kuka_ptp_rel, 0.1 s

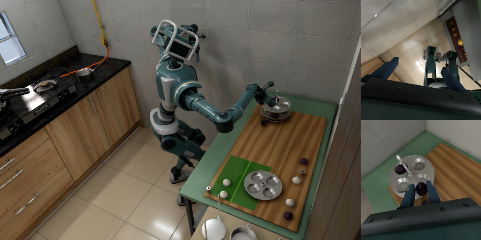R joints 101 79 -96 119 -110 54 35, 513 -324 171, 69 14 -71, 21 -98 0, 29. L joints 13 116 21 133 132 -96 47, 251 299 267, 0 0 -100, 0 -100 0, 110. Torso joints 294. Base. Camera -265 -1489 1143, 15 78 -61, 95 -27 -12

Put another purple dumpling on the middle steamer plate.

R: PTP_REL {A1 -0.48, A2 -1.65, A3 0.03, A4 -1.66, A5 -0.22, A6 -0.36, A7 0.16}
R: GRIP(28.0)
L: PTP_REL {A1 -0.12, A2 0.03, A3 -0.01, A4 -0.07, A5 -0.05, A6 0.05, A7 -0.06}
